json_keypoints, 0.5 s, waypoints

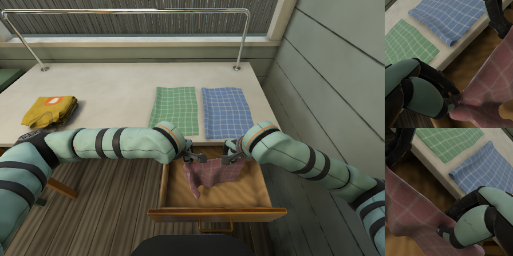R 382 -115 899, -22 9 -97, 97 12 -21, 0, tips 14 36 102, 18 48 104, 4 49 104. L 382 9 900, -23 -15 -96, -97 12 21, 0, tips 14 -37 102, 19 -48 105, 3 -45 103. Base. Head 0 43. Camera 141 -1 1363, 64 0 -77, 0 -100 0
{"right": {"points": [408.7, -125.2, 1015.7, 372.4, -116.2, 901.2, 391.8, -113.8, 897.0], "thumb": [14.4, 35.9, 101.7], "index": [17.5, 47.8, 104.1], "middle": [4.0, 48.9, 103.8]}, "left": {"points": [409.7, 26.9, 1015.9, 372.8, 10.4, 902.5, 392.2, 8.0, 898.3], "thumb": [13.7, -36.7, 102.1], "index": [18.6, -47.9, 104.8], "middle": [3.5, -45.3, 102.9]}, "base": [0.0, 0.0, 0.000], "head": [0.000, 0.751]}

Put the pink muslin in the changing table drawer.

{"right": {"points": [401.1, -93.2, 970.8, 358.1, -78.2, 859.4, 377.3, -75.8, 854.1], "thumb": [15.0, 47.6, 96.6], "index": [16.9, 38.9, 100.9], "middle": [3.5, 45.9, 102.5]}, "left": {"points": [401.8, 63.2, 986.7, 359.1, 47.2, 875.3, 378.2, 44.8, 870.1], "thumb": [14.8, -49.4, 96.1], "index": [17.1, -35.9, 99.8], "middle": [3.7, -43.4, 101.9]}, "head": [-0.003, 0.752]}
